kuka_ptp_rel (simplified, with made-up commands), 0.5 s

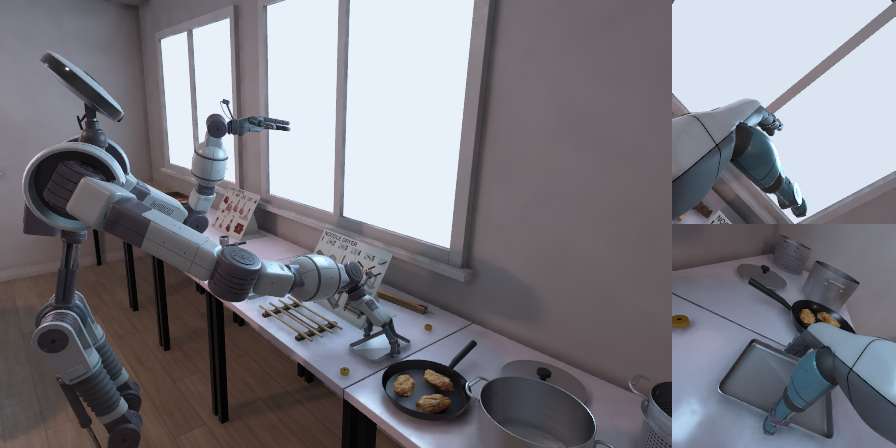R joints 71 33 -73 59 -150 77 -68, 876 -387 822, 16 6 -98, 28 -96 -1, 116, tips 21 -7 154, 30 129 154, 6 130 153. L joints 59 26 -2 127 21 -83 102, 712 248 1509, 76 -64 -9, -65 -76 -3, 119, tips 21 13 152, 30 -130 154, 6 -130 154. Torso joints 547. Base. Camera 201 -1510 1577, 39 88 -26, 92 -40 3

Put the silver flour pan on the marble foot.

R: PTP_REL {A1 1.49, A2 1.44, A3 0.64, A4 3.86, A5 1.23, A6 4.74, A7 1.03}
R: GRIP(101.0)
R: SET_thumb({thumb_x 0.5, thumb_y -1.3, thumb_z 0.0})
R: SET_index({index_x 0.3, index_y -1.6, index_z -0.4})
L: PTP_REL {A1 -0.15, A2 0.07, A3 0.15, A4 0.19, A5 0.10, A6 -0.07, A7 0.02}
